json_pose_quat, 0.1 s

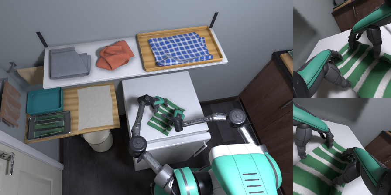R 518 94 30, 18 14 -97, 78 -62 6, 84, tips 15 -3 125, 21 96 125, 4 96 125, -13 96 122, -27 96 107. L 595 163 29, -17 -13 -98, -40 92 -5, 84, tips 15 3 125, 21 -96 126, 4 -96 126, -12 -97 122, -27 -94 107. Base. Camera 19 432 1360, 45 -13 -88, -19 -98 4
{"right": {"position": [0.518, 0.094, 0.030], "rotation": [0.024, -0.893, -0.436, -0.113], "gripper": 0.084, "thumb": [0.015, -0.003, 0.125], "index": [0.021, 0.096, 0.125], "middle": [0.004, 0.096, 0.125], "ring": [-0.013, 0.096, 0.122], "little": [-0.027, 0.096, 0.107]}, "left": {"position": [0.595, 0.163, 0.029], "rotation": [0.096, 0.199, -0.974, 0.047], "gripper": 0.084, "thumb": [0.015, 0.003, 0.125], "index": [0.021, -0.096, 0.126], "middle": [0.004, -0.096, 0.126], "ring": [-0.012, -0.097, 0.122], "little": [-0.027, -0.094, 0.107]}, "base": [0.000, 0.000, 0.000]}

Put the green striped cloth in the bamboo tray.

{"right": {"position": [0.516, 0.094, 0.029], "rotation": [0.024, -0.892, -0.438, -0.113], "ring": [-0.013, 0.097, 0.122], "little": [-0.028, 0.097, 0.106]}, "left": {"position": [0.594, 0.163, 0.028], "rotation": [0.098, 0.205, -0.973, 0.049], "thumb": [0.015, 0.002, 0.125], "middle": [0.004, -0.097, 0.126], "little": [-0.028, -0.097, 0.106]}}
